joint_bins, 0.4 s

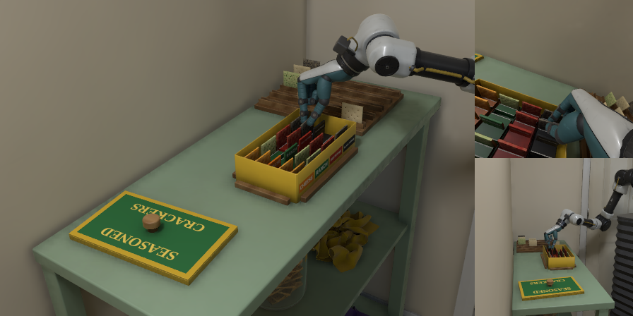R joints -2 24 109 10 -65 51, 470 -350 63, 22 26 -94, 81 -58 3, 0, tips 16 36 124, 17 51 125, 7 45 63, -10 43 56, -22 41 51. Torso joints 428. Base. Camera 483 716 589, 11 -86 -50, -99 -10 -5

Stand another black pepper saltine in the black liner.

118 142 128 146 148 141 0 128 128 128 128 128 128 128 128 128 128 128 128 128 128 128 128 128 128 128
